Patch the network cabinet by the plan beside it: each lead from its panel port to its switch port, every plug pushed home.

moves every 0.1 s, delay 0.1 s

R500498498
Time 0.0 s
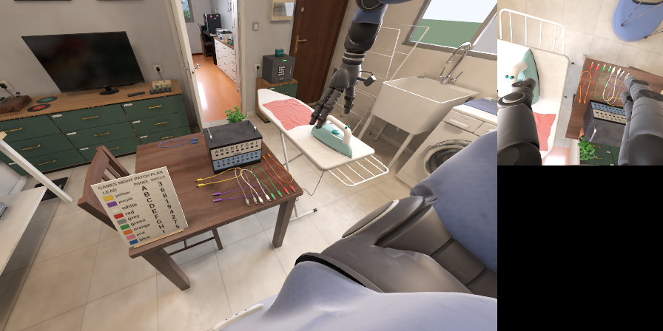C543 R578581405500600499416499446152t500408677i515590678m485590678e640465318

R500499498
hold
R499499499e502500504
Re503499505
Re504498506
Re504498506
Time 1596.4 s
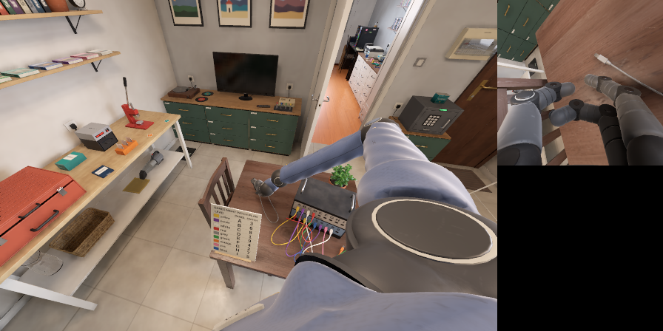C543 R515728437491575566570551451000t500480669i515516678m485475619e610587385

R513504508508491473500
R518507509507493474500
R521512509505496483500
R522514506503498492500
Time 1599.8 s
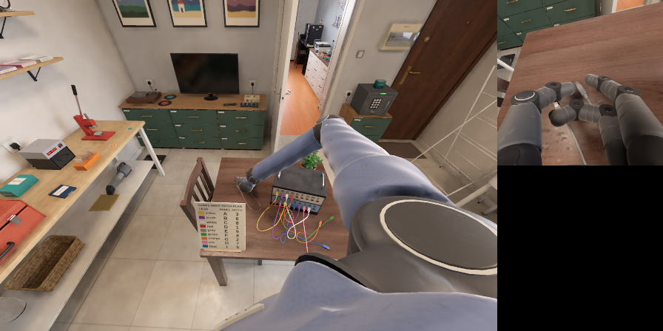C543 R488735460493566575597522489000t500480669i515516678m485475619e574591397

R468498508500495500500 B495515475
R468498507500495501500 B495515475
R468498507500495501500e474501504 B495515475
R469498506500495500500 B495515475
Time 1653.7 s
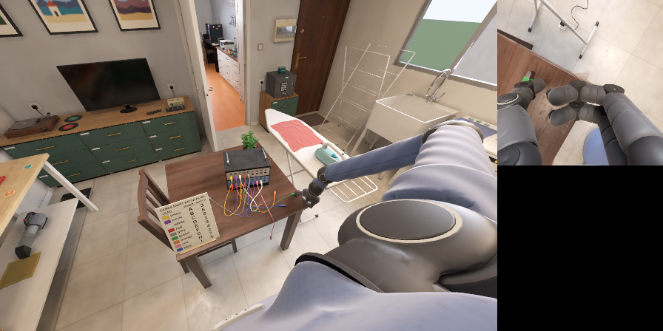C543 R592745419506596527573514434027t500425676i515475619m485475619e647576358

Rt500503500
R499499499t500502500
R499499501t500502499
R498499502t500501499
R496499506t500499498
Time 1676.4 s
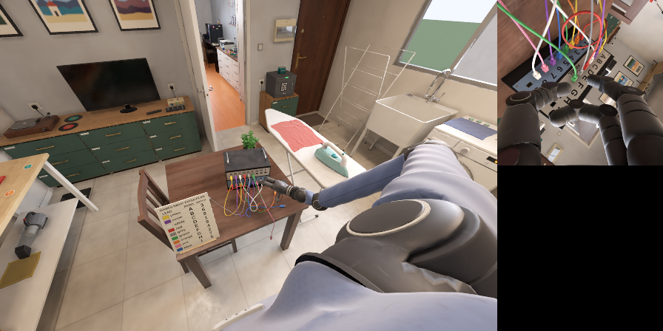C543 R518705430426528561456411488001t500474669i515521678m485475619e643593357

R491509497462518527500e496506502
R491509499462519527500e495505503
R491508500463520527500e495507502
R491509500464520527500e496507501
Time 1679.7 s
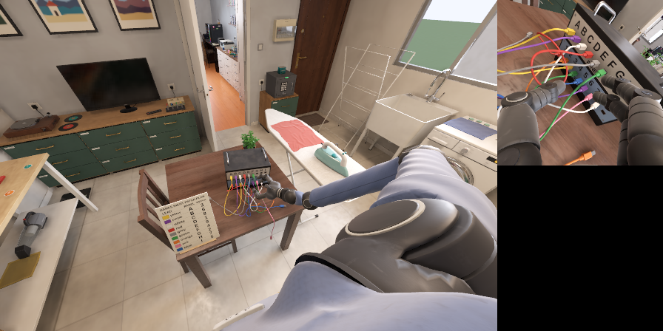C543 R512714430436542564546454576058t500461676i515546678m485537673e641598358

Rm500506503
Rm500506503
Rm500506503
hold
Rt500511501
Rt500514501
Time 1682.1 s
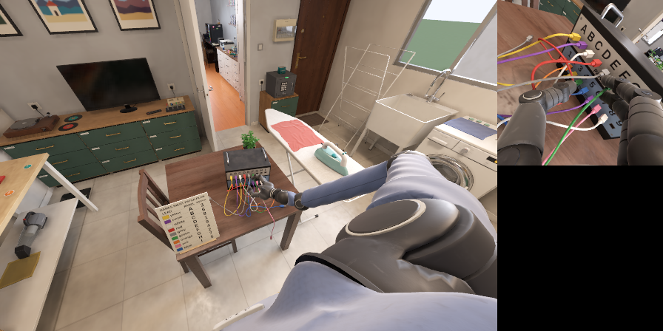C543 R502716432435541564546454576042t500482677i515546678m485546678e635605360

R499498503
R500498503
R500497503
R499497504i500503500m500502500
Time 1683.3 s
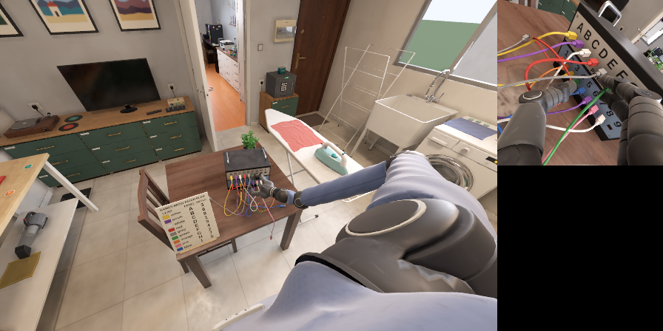C543 R503716435436541565547454575039t500482677i515544677m485544678e635605361

R497495508i500507503m500506501
Ri500508502m500509501
R495497506i500513502m500515501
R495499505i500518501m500519501
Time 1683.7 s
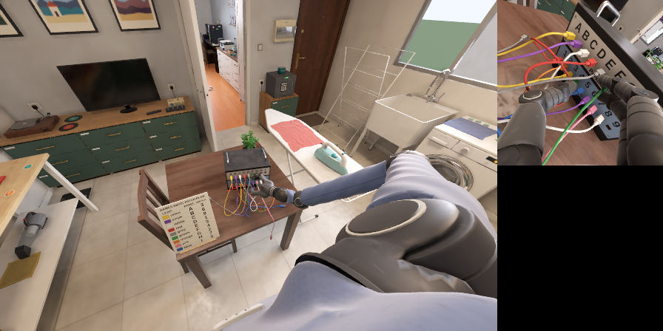C543 R502716436436541565547454575036t500482677i515541678m485541678e634605361

R496499506i500519500m500519500
R498499507
hold
R499497508
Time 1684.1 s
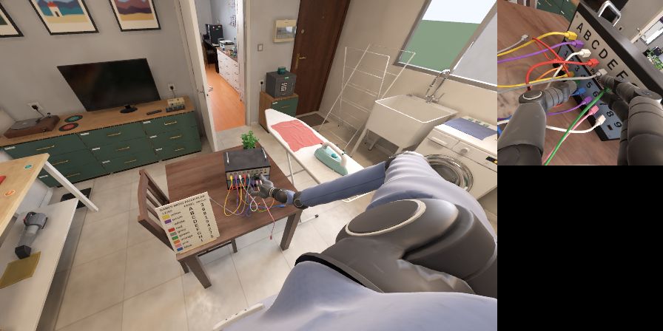C543 R502717436436540565547454575040t500482677i515545677m485545677e634606361

R499496508
R498496508
hold
hold
R499496500
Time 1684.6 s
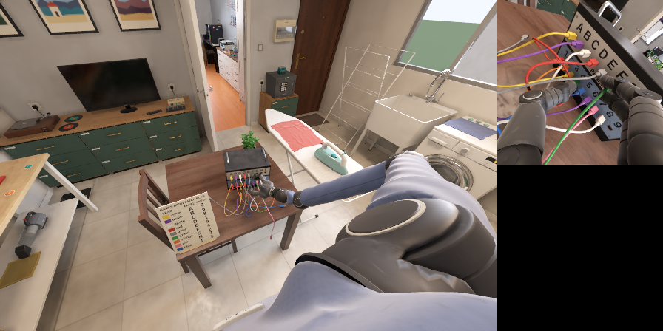C543 R502716436436540565547454575040t500482677i515545677m485545677e634606361

R501495493e503491501
R509490492
R519485494i500494500m500495500
R523489491i500487500m500486500
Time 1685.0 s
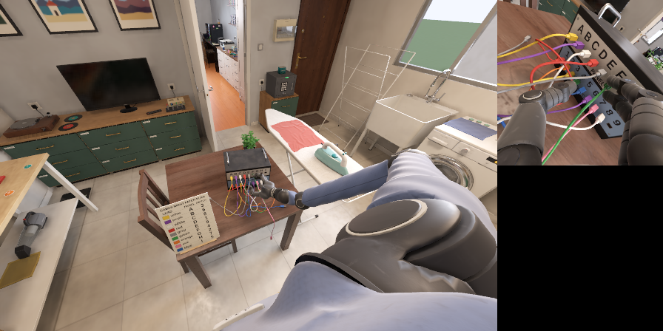C543 R506714432436541565547454576051t500482677i515556678m485556678e638601359

R520497489500499500500i500489500m500488500
R513501492i500497500m500497500
R505501497m500502500
hold
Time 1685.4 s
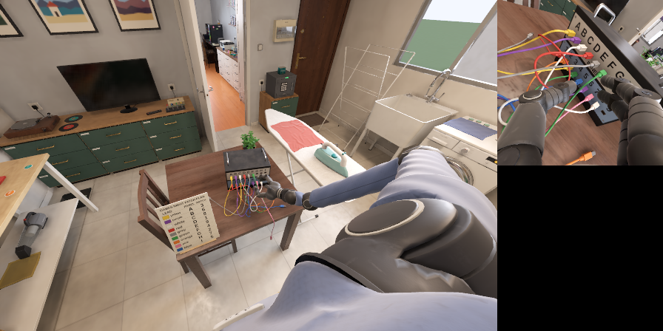C543 R511714430435541564546454576041t500482677i515546678m485545678e640599358

hold
Rm500501500
hold
hold
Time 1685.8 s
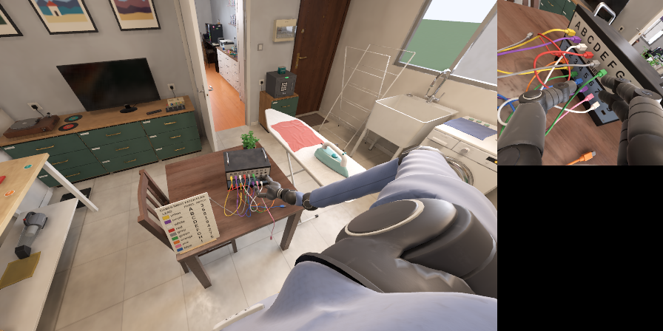C543 R512714430435541564546454576041t500482677i515546678m485546678e641599357

R500498498
R498498499
R490495502
R483494505500500499500
R483498503
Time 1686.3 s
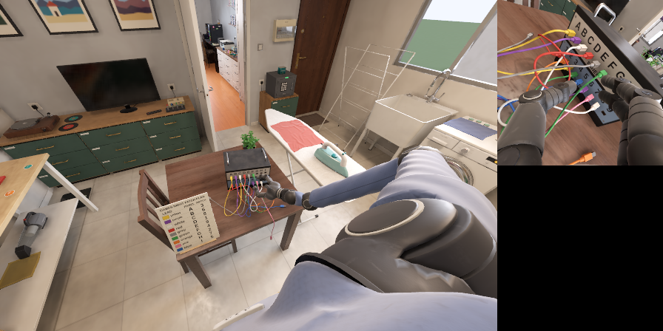C543 R509713431435541564546454576041t500482677i515546678m485546678e639600358

R487503499
R490505497
R491505498
R494503500
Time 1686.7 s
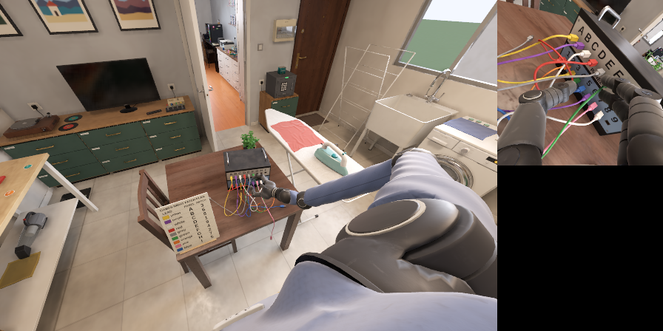C543 R504715431435542564546454576041t500482677i515546678m485546678e637603359

R497500502
R499498504
R499498504
R499498503
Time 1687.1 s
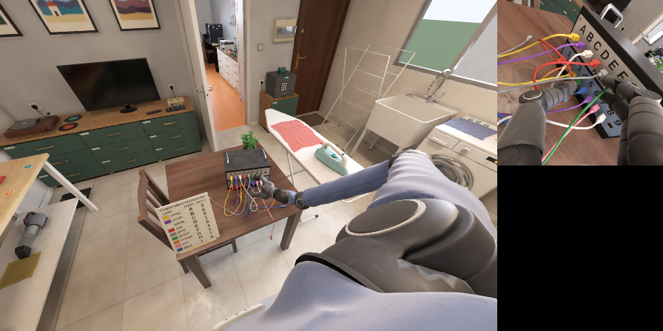C543 R503716433435542564546454576041t500482677i515546678m485546678e636604360

R499498503
R499498503
R499498503
R499498503m500504501
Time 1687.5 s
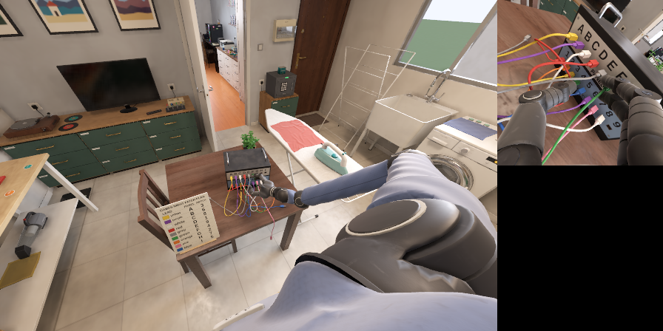C543 R502716434435542564546454576040t500482677i515546678m485544678e635604360

R499498504m500508501
R499498504m500512501
R499498505m500516501
R499498505i500501500m500519500
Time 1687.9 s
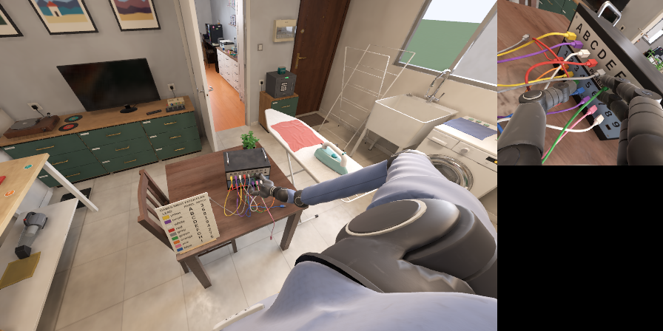C543 R503716435436542564546454576039t500482677i515546678m485542677e635605360

R499497505
R499496506i500502500
hold
R498496505
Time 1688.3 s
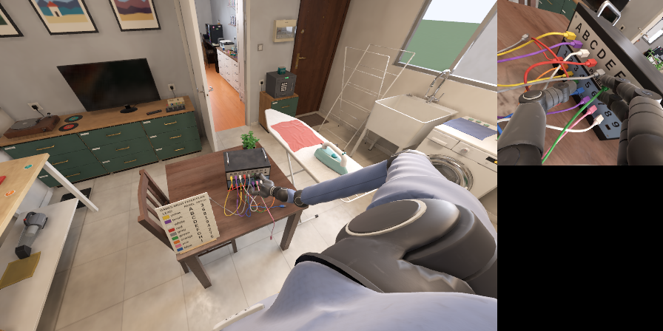C543 R503716436436542564546454576039t500482677i515547678m485541676e635604360

R496496505
R496497505i500501501
R496499504i500500501
R498499504i500498501
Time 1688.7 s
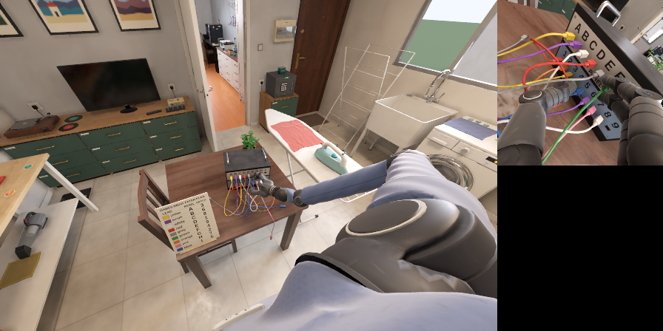C543 R502716436436542565547454576041t500482677i515548678m485543676e635605361

R499499504i500496500
Ri500495499m500517501
R500498505i500495498
R499498504i500495498m500516501
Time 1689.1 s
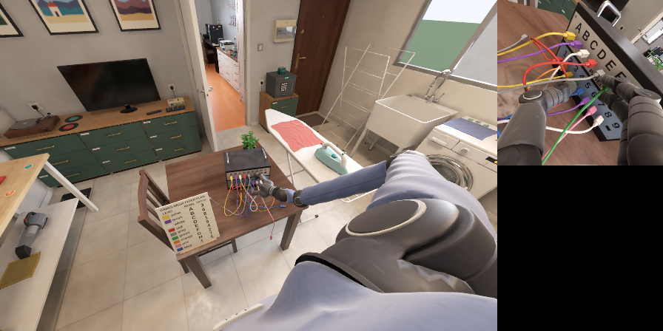C543 R502716436436541565546454576039t500482677i515544678m485543676e635605361

Ri500498498m500516501
R498497504i500502500m500515501
Ri500504501m500514501
hold
Rm500513502
R499498502i500503502
R499498495i500505502m500512502e500497502
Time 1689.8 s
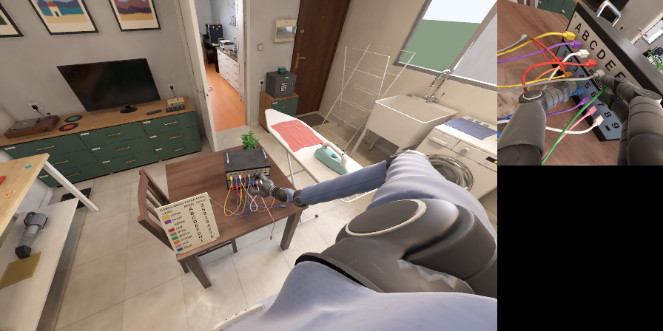C543 R502716436436542565546454576039t500482677i515545677m485542676e635605360

R501497489i500506502e503494501
R509491489i500503501m500511502
R517487491i500499500m500505502
R521491490i500497499m500496501
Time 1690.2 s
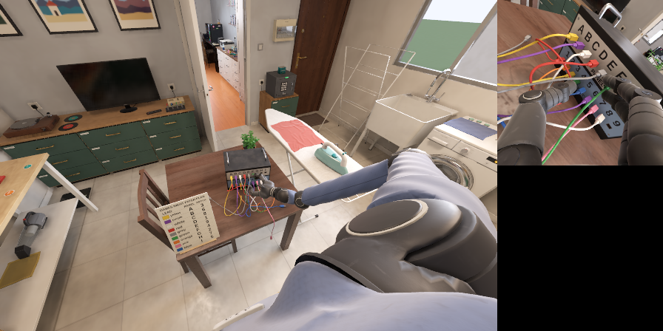C543 R505714432436542564546454576048t500482677i515550680m485555679e638600359

R520498490m500492500
R513501493i500498499m500492499
R506501497
R501499499
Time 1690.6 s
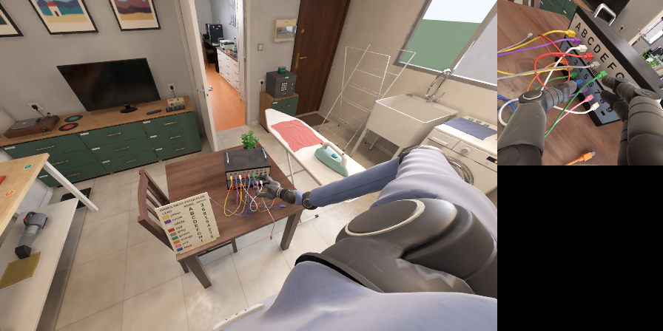C543 R512713430435542564546454576043t500482677i515547679m485548679e641598358

hold
hold
hold
R502489498
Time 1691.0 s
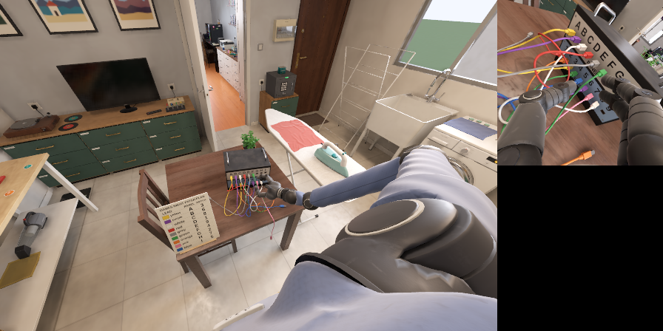C543 R512713430435542564546454576042t500482677i515547678m485547678e641598357

R504479498
R505472498
R505472497
R505476498
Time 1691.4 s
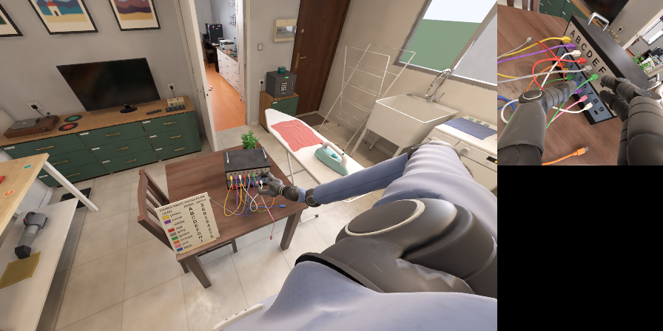C543 R514704429436542564546454576042t500482677i515547678m485547678e645590356

R503483498
R501491499
hold
hold
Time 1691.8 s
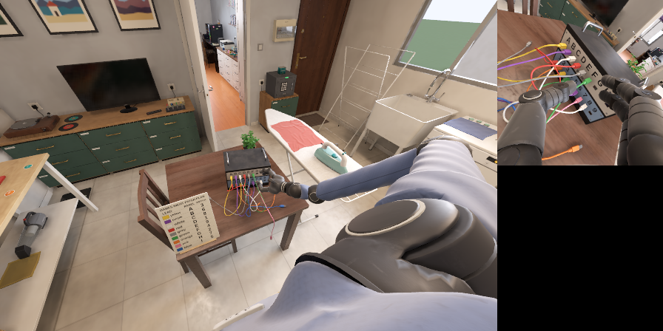C543 R515700429435542564546454576042t500482677i515547678m485547678e647587355

hold
R500498498t500490500i500490500m500489500
Rt500488499i500489501m500490502
Ri500489502m500481497
Rt500495500i500489501m500481496
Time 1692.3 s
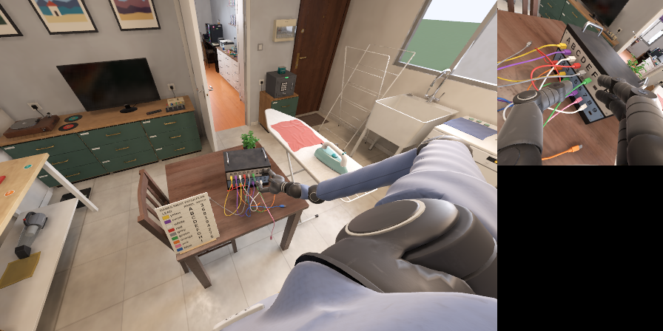C543 R515700429435542564546454576042t500472676i515537679m485536679e647587355

Ri500487500m500481495
Ri500486499m500482494
Ri500486498m500483493
Rm500483493
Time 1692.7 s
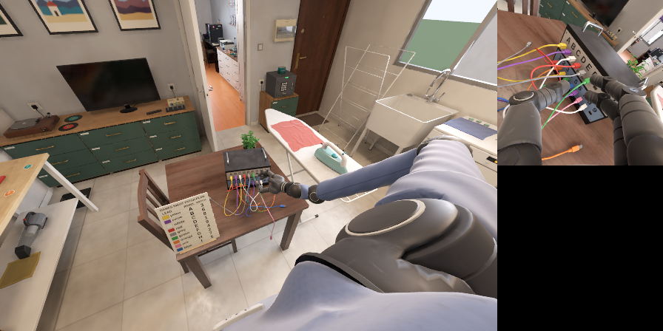C543 R515700429435542564546454576025t500470677i515522679m485513671e647587355

Rm500484491
Rm500484491
Ri500499500m500485490
Rm500486489
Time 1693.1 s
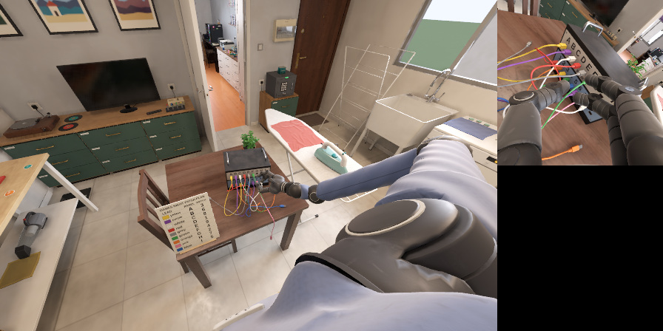C543 R515700429435542564546454576013t500470677i515517678m485494661e647587355

R500498499501499499500m500487489
R502497500504493493500m500487488
R505496501508487486500m500489488
R507498502511484481500m500492490
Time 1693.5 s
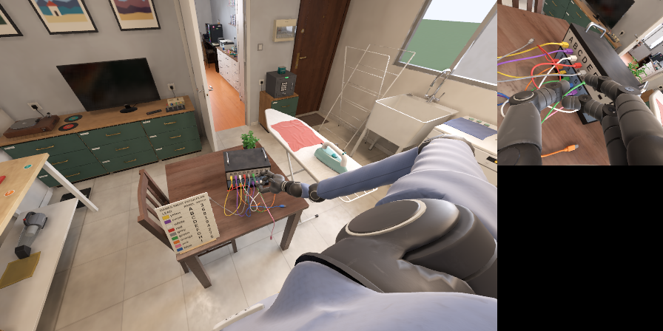C543 R516699430434544560534446577005t500470677i515517678m485478647e648584355

R506501501512482480500m500495492
R506503501513481480500m500497492
R506504501514481481500t500501499m500498493
R505505502514480481500t500504497m500499494
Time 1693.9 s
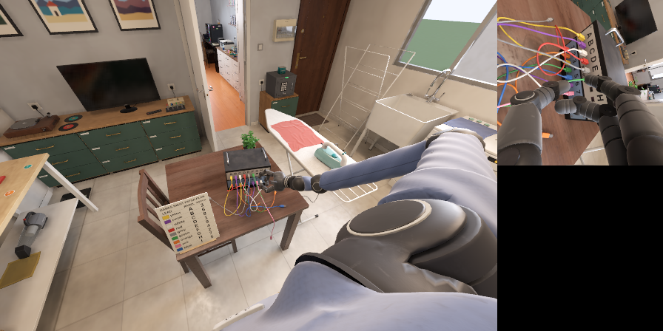C543 R518701430433552552495426568002t500470677i515517678m485474638e649579355

R505505501514480482500t500503497m500500494
R505504501514481482500t500503497m500500494
R506504501515481482500t500503497m500500494e498494504
R505504501516481483500t500503497m500500494
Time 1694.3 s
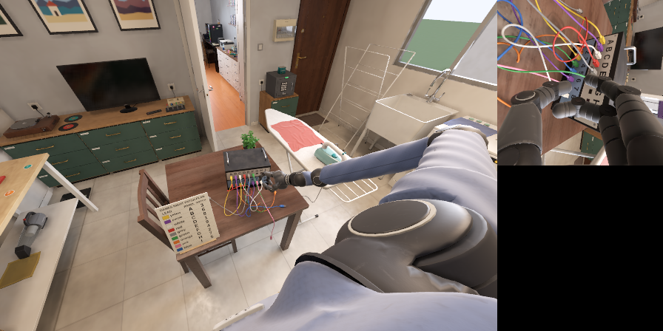C543 R521705431433559545458420544000t500474673i515517678m485473630e649577356

R505504502516481484500t500504497m500500494
R505505500515480483500t500504497m500501494
R505504501516480483500m500501494
R505504501516481483500m500501495
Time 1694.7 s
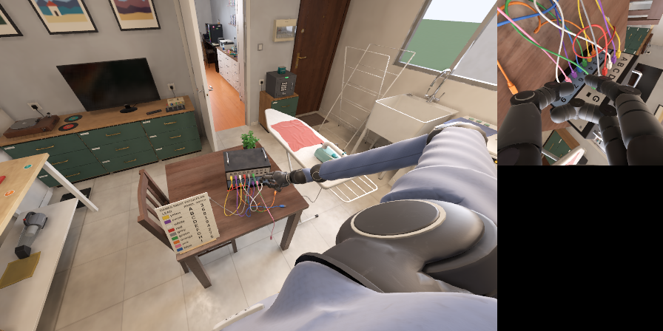C543 R523707432436565541432427509000t500479669i515517678m485474622e649576357

R505505500516481483500
R505504501516480484500
R505504501516480484500m500500499
R505505501516481483500
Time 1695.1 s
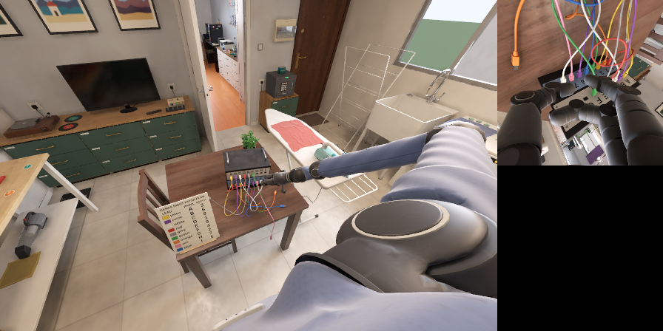C543 R526710433440570539420447471000t500480669i515517678m485475619e648576357

R504505500515481483500
R504505500515480483500
R504504500515480483500
R505504500515481482500
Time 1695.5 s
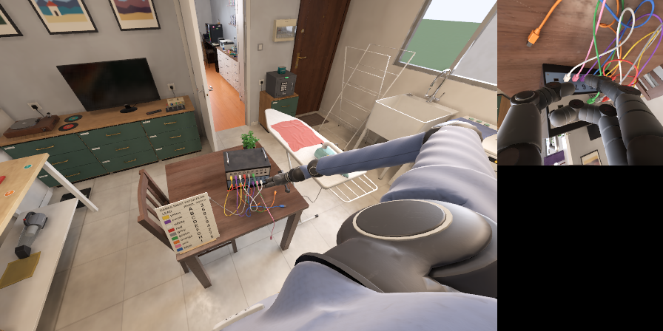C543 R528713434446575539424477439000t500480669i515517678m485475619e647577358

R505505500515481482500
R504505500514481481500
R504505500514481481500e493502507
R504504501514482480500
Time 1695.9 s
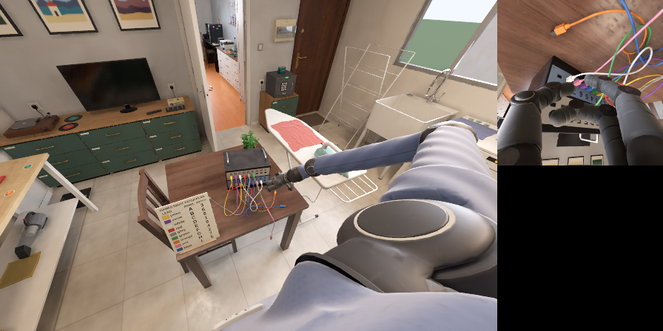C543 R530716434455579542443510419000t500480669i515517678m485475619e645577360

R505504501513482480500
R504505499512482479500
R504505499512482478500
R503505500511483478500
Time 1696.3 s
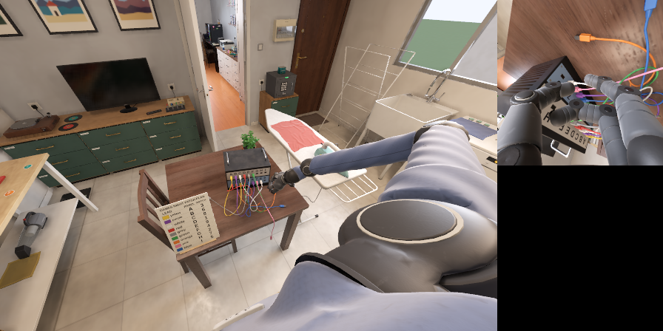C543 R533719435467582546474539412000t500480669i515517678m485475619e642579363

R503504500510483477500
R503505500509484476500
R503505500508484476500
R503505500508485475500e481509515
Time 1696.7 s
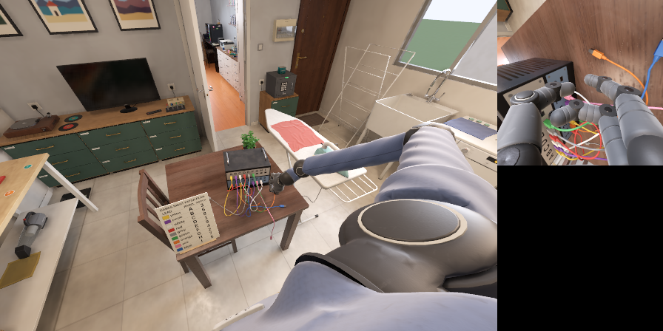C543 R535722436483584552512554417000t500480669i515517678m485475619e638582366

R503505500507486474500
R503505501506486473500
R503506500505487473500
R503506500504488473500
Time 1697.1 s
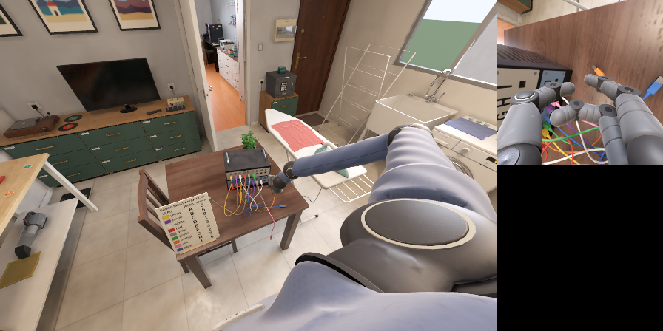C543 R537725436503582558549549428000t500480669i515517678m485475619e629587373

R503507499503488472500
R504509500501489471500
R504513501500491473500
R503521501500494480500
